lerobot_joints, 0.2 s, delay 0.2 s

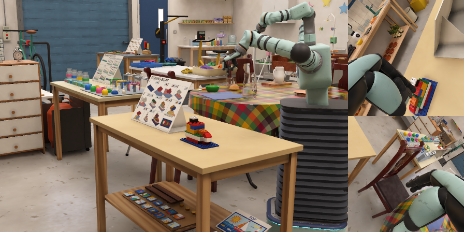R joints 28 147 2 126 137 -72 85, 372 -310 434, 0 0 -100, 91 -42 0, 81, tips 13 -10 103, 18 89 104, 3 90 105. L joints 46 98 -20 120 104 -94 84, 460 379 329, 1 1 -100, -97 -25 -1, 0, tips 17 -37 67, 15 -39 104, 5 -37 63. Torso joints 248. Base. Camera 290 2505 563, 20 -96 -21, -98 -21 0
{"right_j1.pos": 28.3, "right_j2.pos": 146.8, "right_j3.pos": 2.4, "right_j4.pos": 125.7, "right_j5.pos": 136.8, "right_j6.pos": -71.9, "right_j7.pos": 85.3, "right_grip.pos": 100, "right_thumb_x.pos": 12.6, "right_thumb_y.pos": -10.4, "right_thumb_z.pos": 103.3, "right_index_x.pos": 17.8, "right_index_y.pos": 89.0, "right_index_z.pos": 104.3, "right_middle_x.pos": 3.4, "right_middle_y.pos": 89.6, "right_middle_z.pos": 105.3, "left_j1.pos": 45.8, "left_j2.pos": 97.9, "left_j3.pos": -19.7, "left_j4.pos": 119.8, "left_j5.pos": 104.4, "left_j6.pos": -93.7, "left_j7.pos": 84.0, "left_grip.pos": 0, "left_thumb_x.pos": 17.3, "left_thumb_y.pos": -37.0, "left_thumb_z.pos": 67.4, "left_index_x.pos": 14.7, "left_index_y.pos": -38.7, "left_index_z.pos": 104.1, "left_middle_x.pos": 5.1, "left_middle_y.pos": -36.8, "left_middle_z.pos": 62.6, "t1.pos": 248.2, "forward.pos": 0.0, "left.pos": 0.0, "turn_left.pos": 0.0}

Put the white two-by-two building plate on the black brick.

{"right_j1.pos": 28.2, "right_j2.pos": 146.8, "right_j3.pos": 2.4, "right_j4.pos": 125.7, "right_j5.pos": 136.7, "right_j6.pos": -71.8, "right_j7.pos": 85.3, "right_grip.pos": 100, "right_thumb_x.pos": 12.6, "right_thumb_y.pos": -10.3, "right_thumb_z.pos": 103.3, "right_index_x.pos": 17.8, "right_index_y.pos": 89.0, "right_index_z.pos": 104.3, "right_middle_x.pos": 3.4, "right_middle_y.pos": 89.6, "right_middle_z.pos": 105.3, "left_j1.pos": 47.9, "left_j2.pos": 110.1, "left_j3.pos": -11.0, "left_j4.pos": 125.4, "left_j5.pos": 123.5, "left_j6.pos": -89.7, "left_j7.pos": 73.4, "left_grip.pos": 0, "left_thumb_x.pos": 17.3, "left_thumb_y.pos": -37.0, "left_thumb_z.pos": 67.1, "left_index_x.pos": 14.1, "left_index_y.pos": -39.9, "left_index_z.pos": 105.1, "left_middle_x.pos": 5.0, "left_middle_y.pos": -36.8, "left_middle_z.pos": 63.3, "t1.pos": 248.2, "forward.pos": 0.2, "left.pos": -0.1, "turn_left.pos": 0.0}
